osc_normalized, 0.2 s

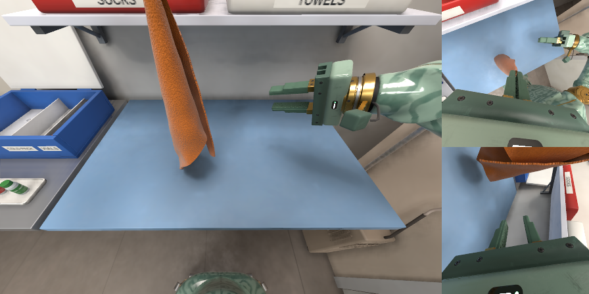R 504 -128 1043, 47 81 -34, 1 38 93, 34. L 469 92 1256, 15 -33 -93, -59 -78 18, 3. Base. Head 0 50. Camera 206 0 1229, 64 0 -77, 0 -100 0

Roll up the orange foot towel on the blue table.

[0.000, 0.000, 0.000, 0.000, 0.000, 0.000, 0.39, -0.002, -0.001, 0.001, -0.002, 0.006, 0.020, 1.00, 0.000, 0.000, 0.000, 0.000, 0.000]
